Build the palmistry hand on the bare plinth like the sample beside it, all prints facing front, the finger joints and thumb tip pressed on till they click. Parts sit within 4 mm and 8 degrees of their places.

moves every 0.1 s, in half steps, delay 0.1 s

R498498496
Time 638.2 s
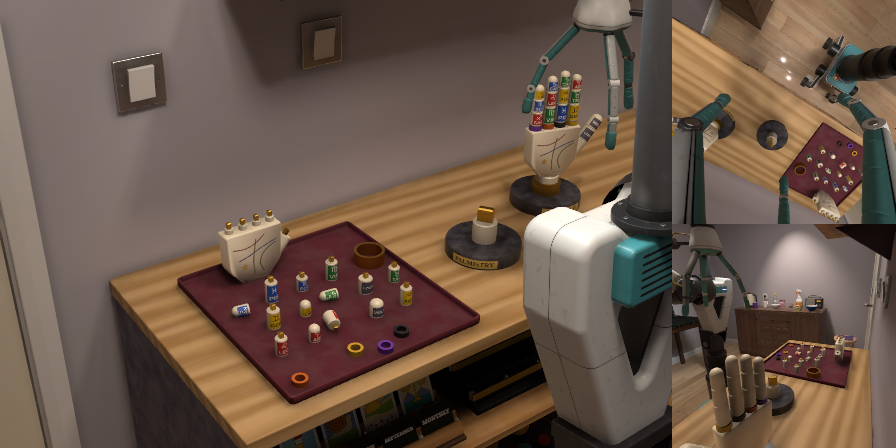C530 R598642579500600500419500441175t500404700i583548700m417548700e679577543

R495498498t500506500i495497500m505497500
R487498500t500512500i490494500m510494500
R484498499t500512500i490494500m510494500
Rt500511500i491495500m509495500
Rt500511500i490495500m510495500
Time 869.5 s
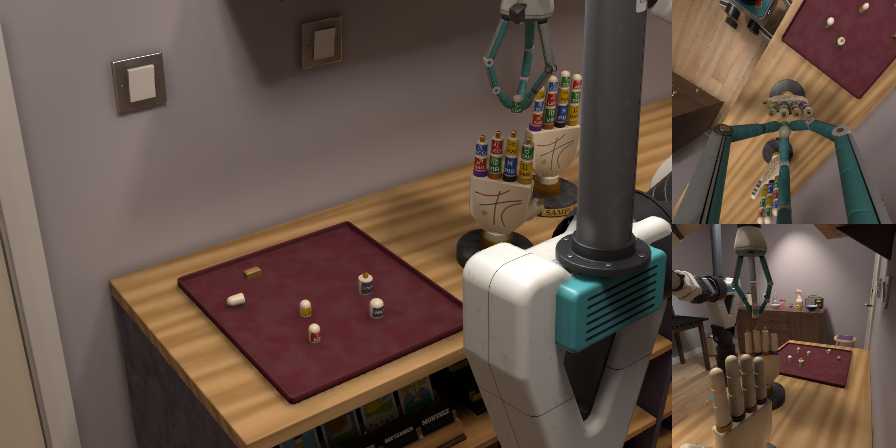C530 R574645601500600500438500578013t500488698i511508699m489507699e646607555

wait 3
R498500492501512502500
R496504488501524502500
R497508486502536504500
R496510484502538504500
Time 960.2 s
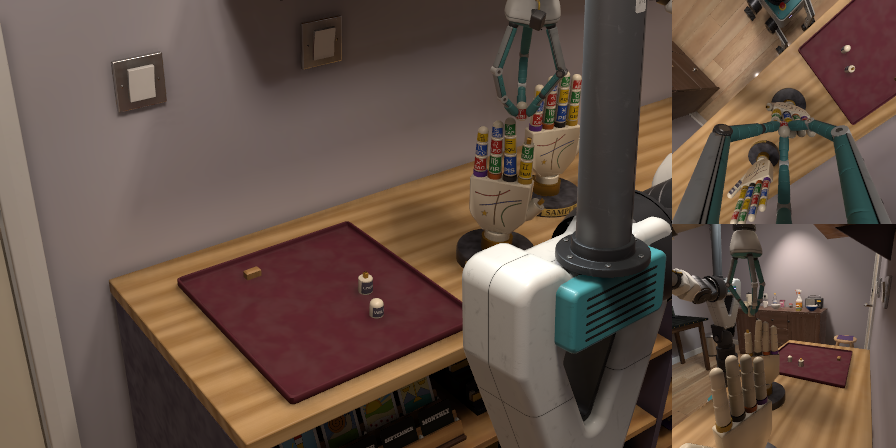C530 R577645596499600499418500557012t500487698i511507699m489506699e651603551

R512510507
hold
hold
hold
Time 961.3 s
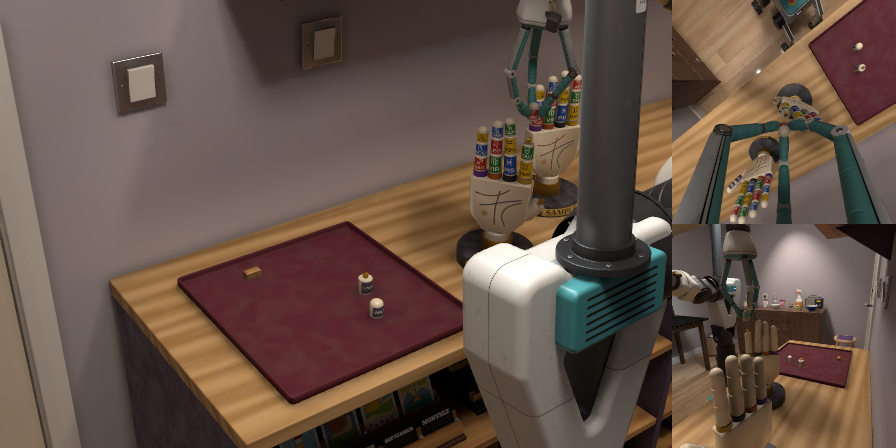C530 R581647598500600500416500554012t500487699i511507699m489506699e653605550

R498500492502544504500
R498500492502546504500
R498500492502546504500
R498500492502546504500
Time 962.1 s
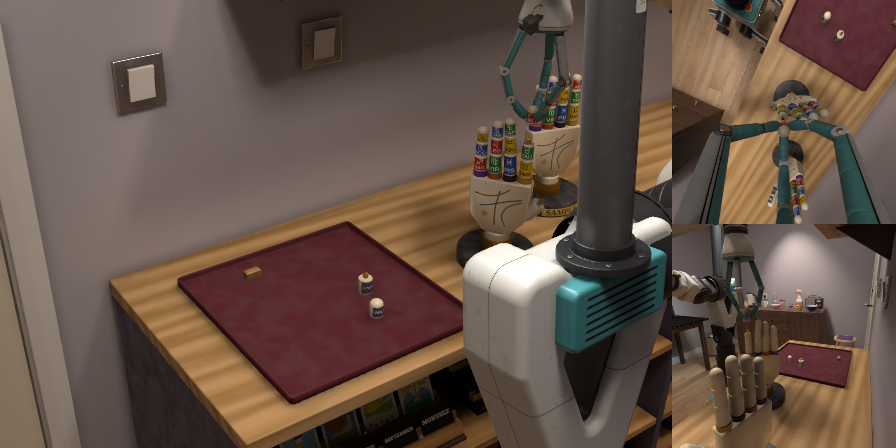C530 R580648597497600501450497587012t500487699i511507699m489506699e655607549

R498502492502546504500
R498508492502542504500
R498516492499534503500
R498522492499524503500
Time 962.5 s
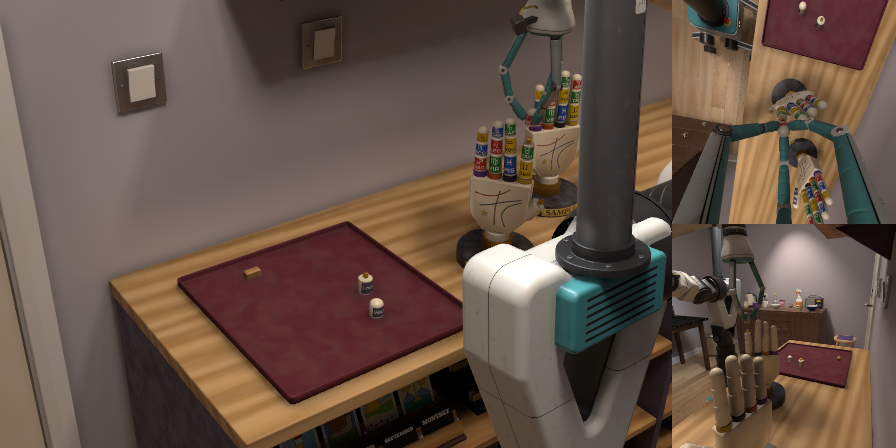C530 R580649596496600503474496597012t500487699i511507699m489506699e656607548

R499526494
R500524496
R498520496
R499512498
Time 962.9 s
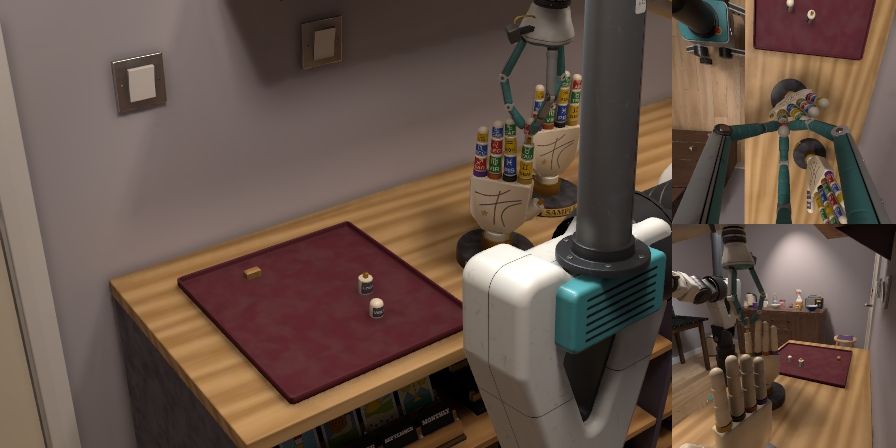C530 R580653596495600503485496599012t500487699i511507699m489506699e657610548

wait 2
Rt500514495i482489492m518489492
Rt500516495i480488491m520488491
Rt500517494i478487490m523487490
hold
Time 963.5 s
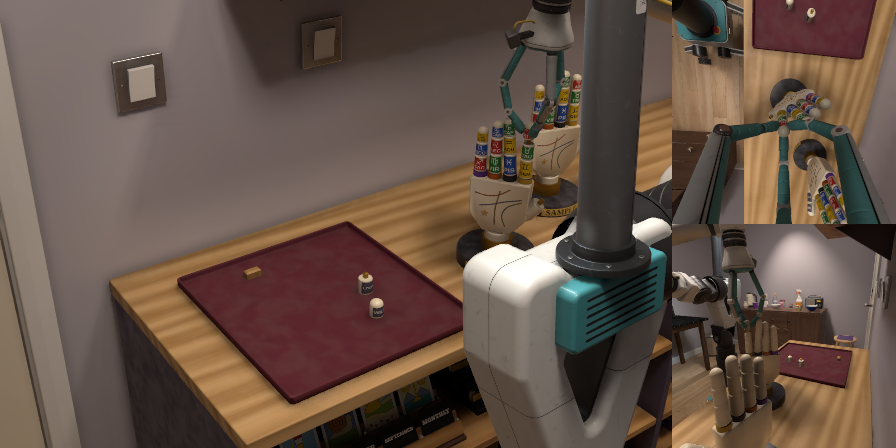C530 R580655596495600503485496599012t500487699i511506699m489506699e658610548

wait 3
R500510496
R500520496
R500530496
R499536498
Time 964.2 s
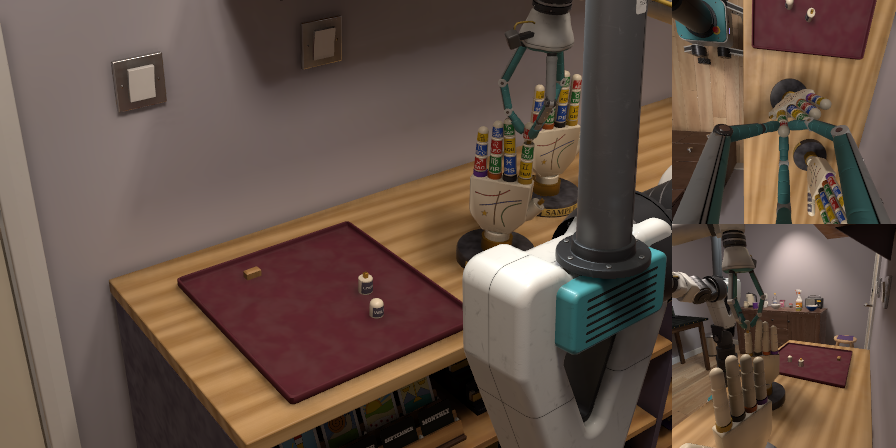C530 R580655596495600504485496599012t500487699i511506699m490506698e658611548

R499536498t500518493m521487491
hold
R500526500
R501520502
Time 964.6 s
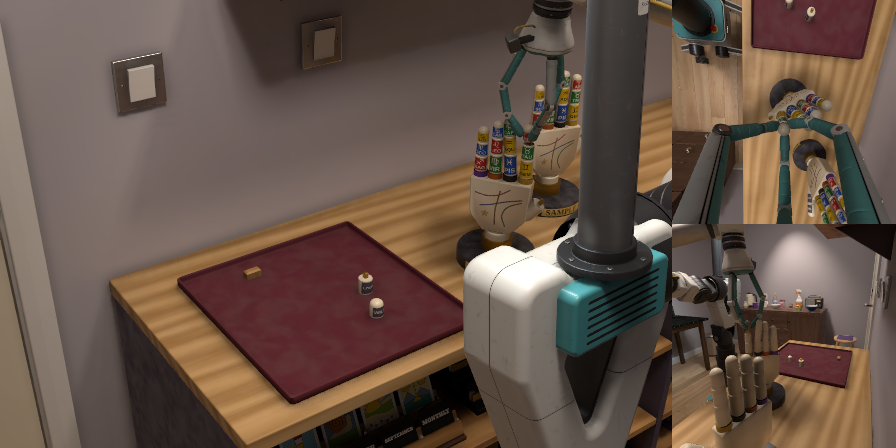C530 R579656595494600505485495599012t500487698i513504699m492506696e658612548

R501514502
R500508500
hold
hold
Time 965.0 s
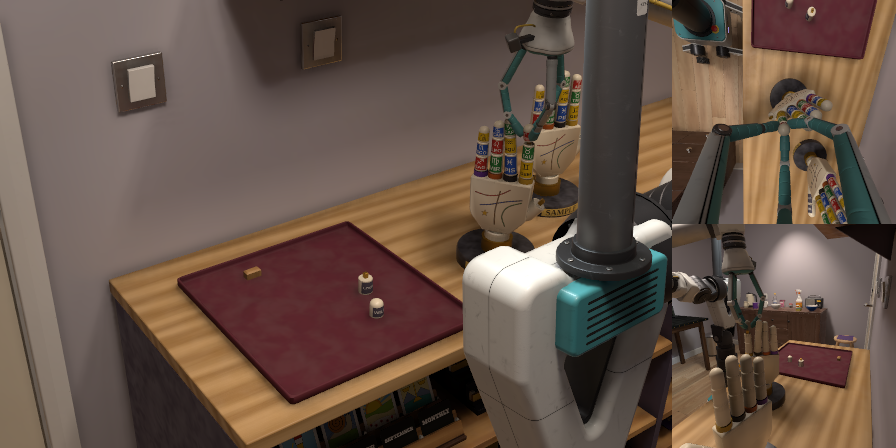C530 R580656596494600504485495599012t500487698i513504699m492506696e658612548

hold
hold
hold
hold
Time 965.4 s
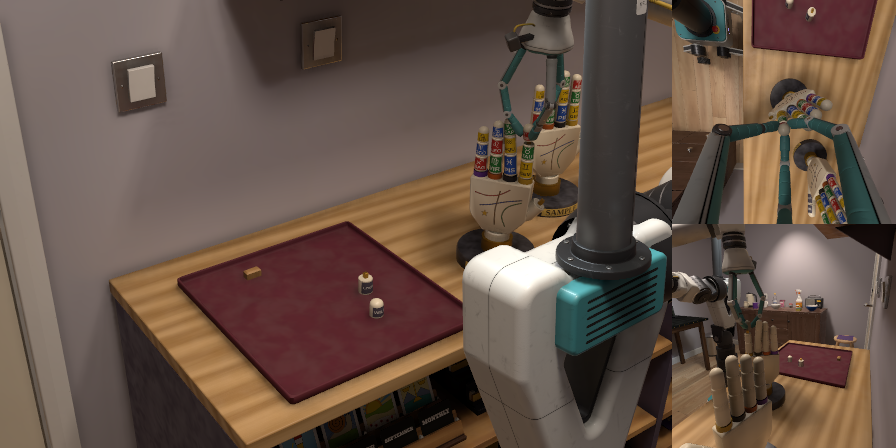C530 R580656596495600504485496599012t500487698i513504699m492507696e658611548

R499500498
R500490496
R498474496e497488499
R500458496e495480498
R499444494t500515495i479490491m517488493
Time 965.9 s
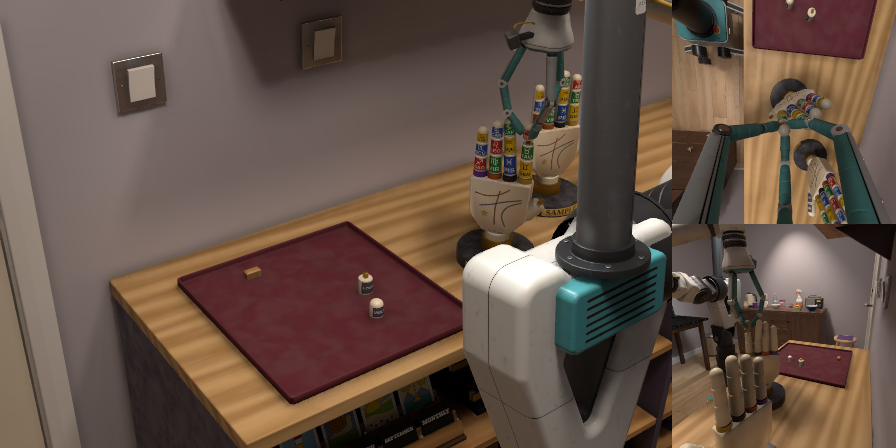C530 R580655596495600503485496599012t500487698i513505699m492507697e658611548

R499440494t500512496i483492493m514490494
R498456496
hold
hold
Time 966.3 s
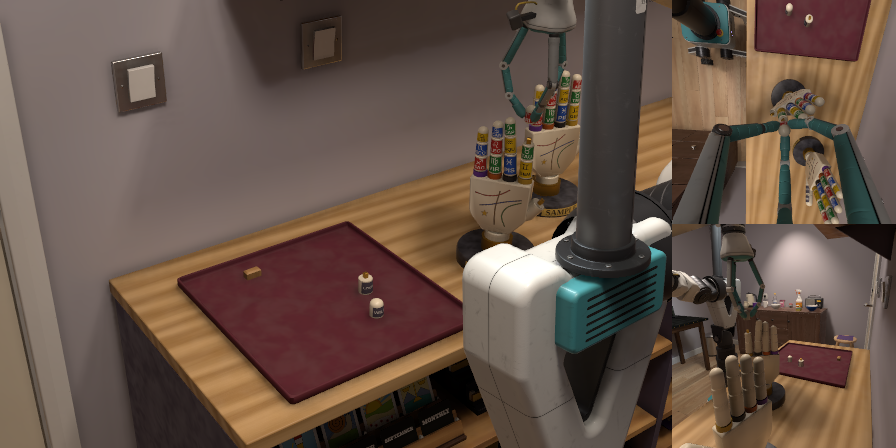C530 R580647596495600503485496599012t500487698i513505699m491507698e656607548

hold
hold
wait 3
R500498500500484500500
R501500502498468501500
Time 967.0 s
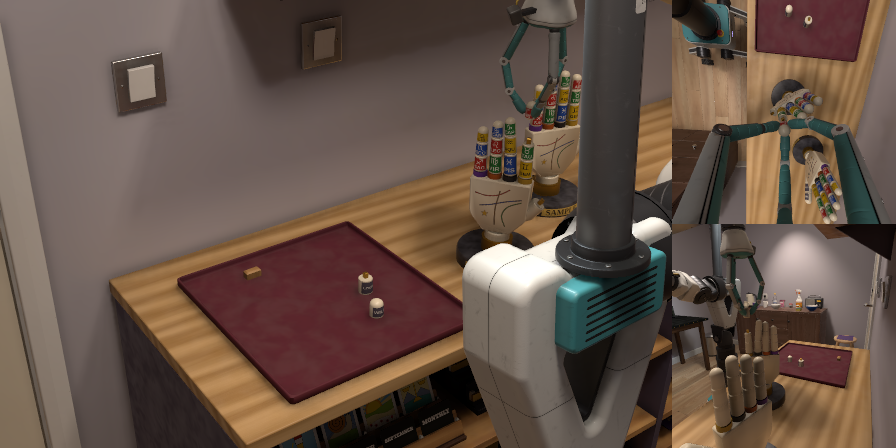C530 R580646596495600503485496599012t500487698i513505699m491507698e656606548

R504502507496448500500t500511497i483491493m515489493
R504502509494436501500
R505502511495428503500e494502505
R504504509496426504500e496502504
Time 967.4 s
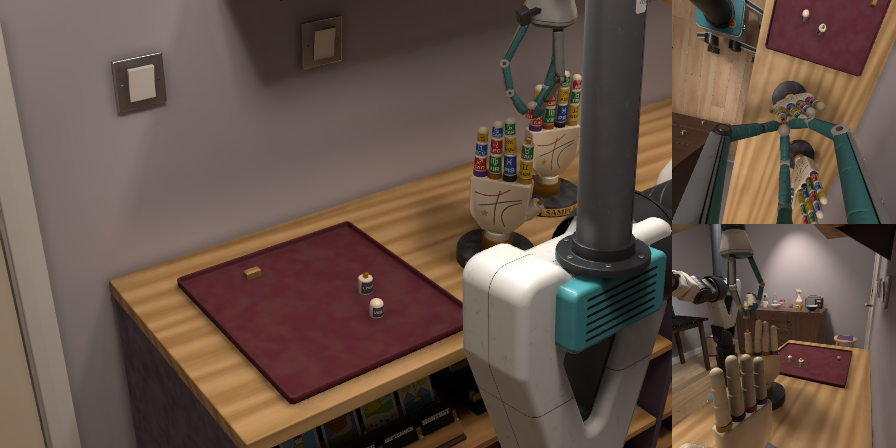C530 R580646597494600500463498593013t500487699i513505699m491507698e655607549

R504502507496434504500
R503502505497446504500
R502500504499466503500
hold
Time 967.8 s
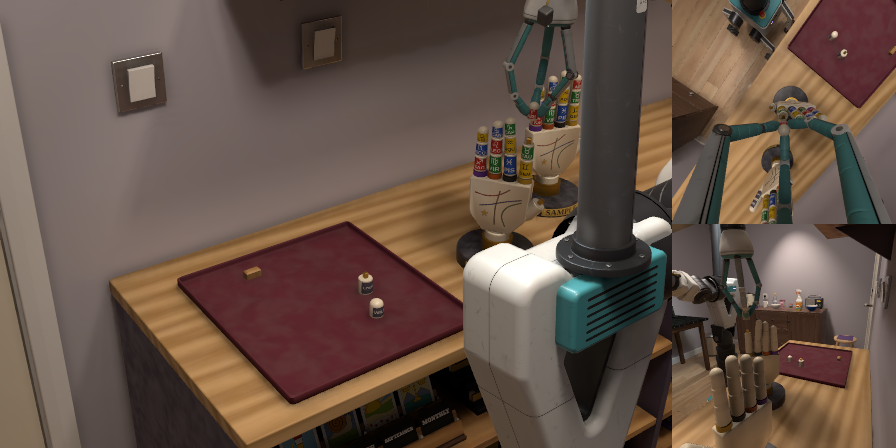C530 R581647598493600495431499573013t500487699i513505699m491507698e654606549

hold
R500498496500498500500t500512496i484491494m516490493
R498498496
hold
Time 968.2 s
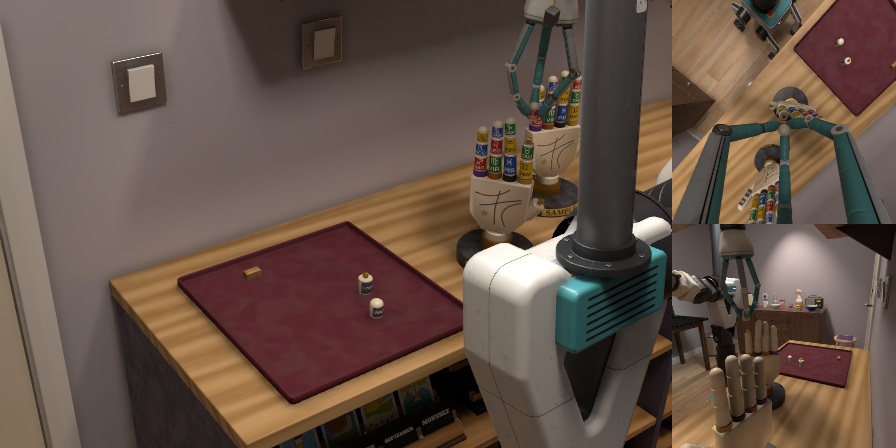C530 R581647599493600494426499567013t500487699i513505699m491507698e654607550

hold
hold
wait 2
R495512489499504498500
R492526484496506496500
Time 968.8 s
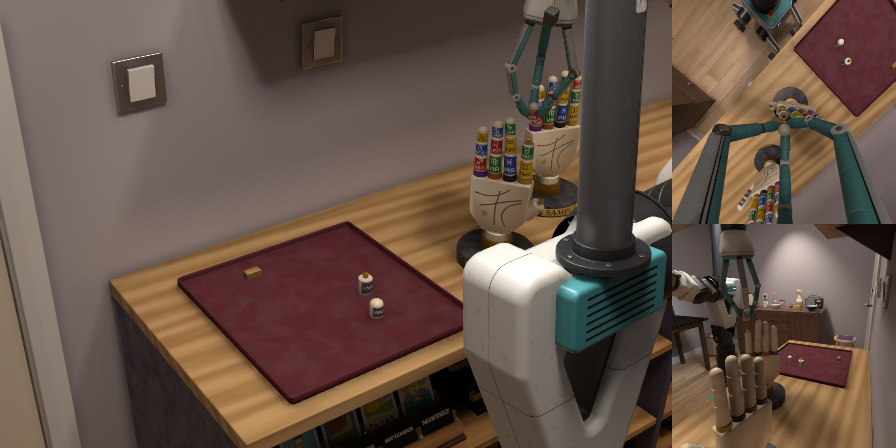C530 R581647599493600494426499567013t500487699i514504699m492507698e654607550

R492536484
R496536488
R498530492
R500524496i483492494m515489493
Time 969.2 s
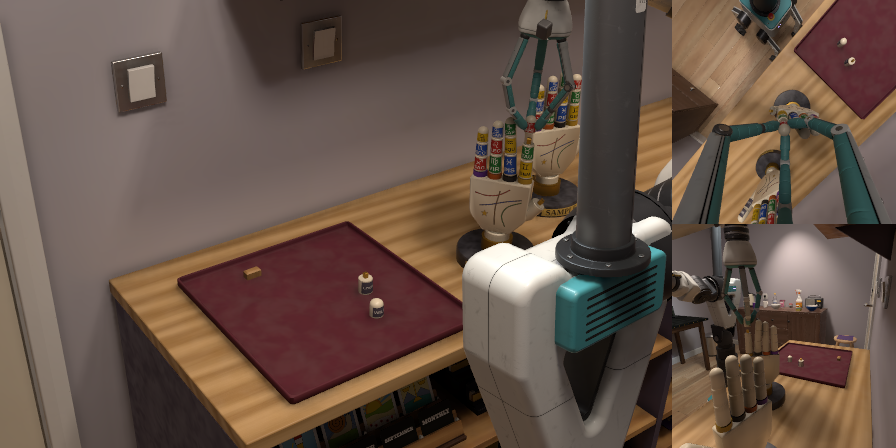C530 R580653597495600492428502569013t500487699i514504699m492507698e654608550

R498522496
R498526496
R500530496
R501534497t500513496i481491492m517487491
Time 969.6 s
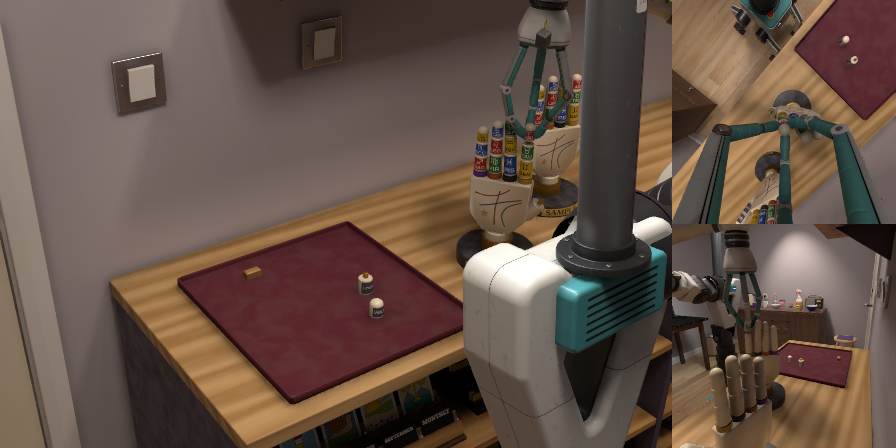C530 R580656597494600492428501569012t500487698i514504699m492507697e655610550

R501530497t500515495i478490491m519486490
Rt500519493i474490489m519487492
R500520500
R500512500m518487493
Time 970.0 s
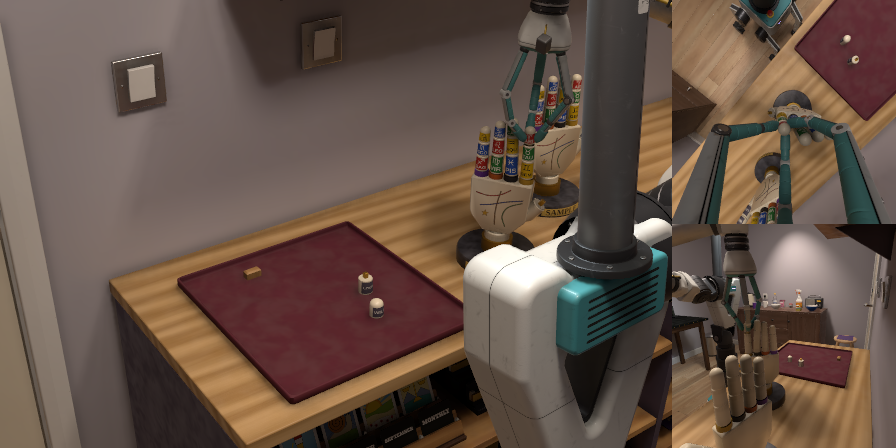C530 R580657596494600493428501569012t500486698i514503699m493507696e655611550

R500506500
R499502498
hold
hold
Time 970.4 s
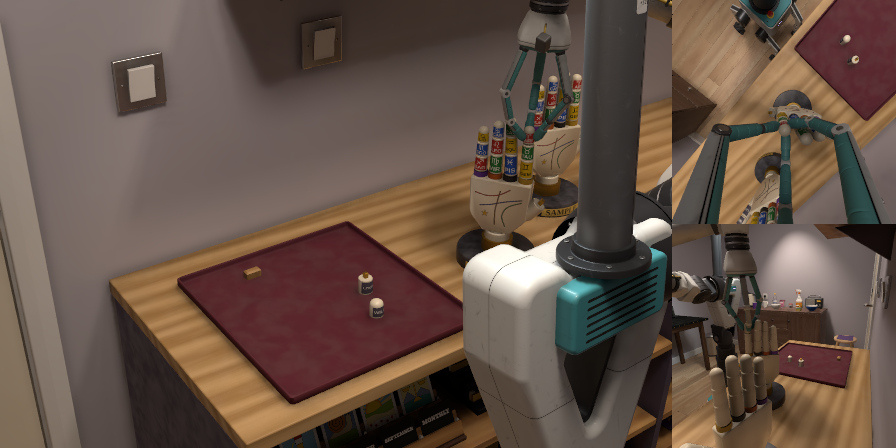C530 R580657597494600492428501569012t500487698i514504699m493508697e655611550

hold
hold
R501502497
hold
hold
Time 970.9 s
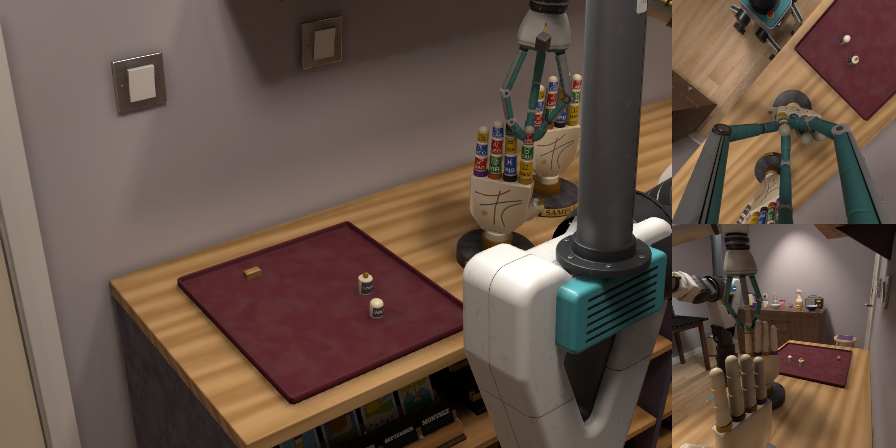C530 R580657597494600492428501569012t500488698i514504699m492508697e655611550

R500510496t500519494i473487489m521485490
R500518496t500520493i472487488m523484489e505504497
R500526496
R501530497
R499526498
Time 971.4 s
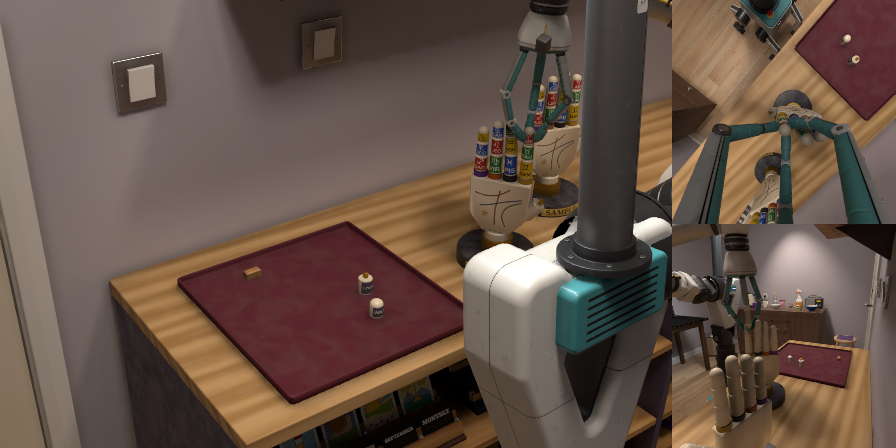C530 R580658596494600492428501569012t500488698i514504699m493508697e655610550

hold
R500518500
R500510500
R502502499
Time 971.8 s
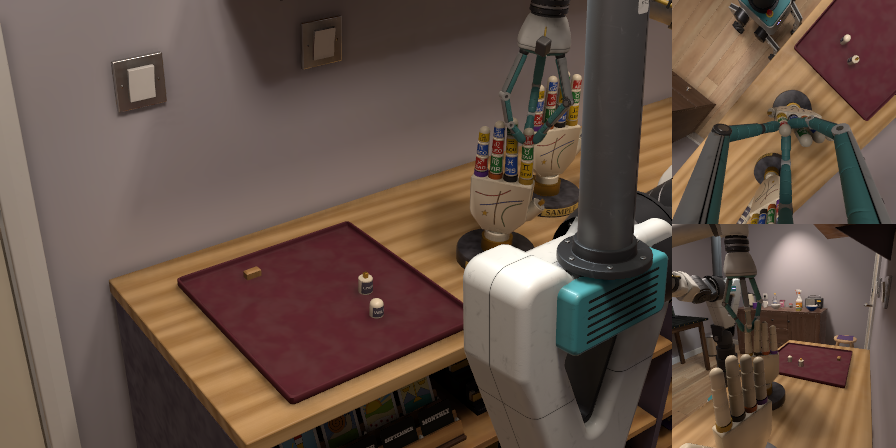C530 R580658596494600493428501569012t500488698i514504699m493508697e655611550

R501496497
hold
hold
R500498496
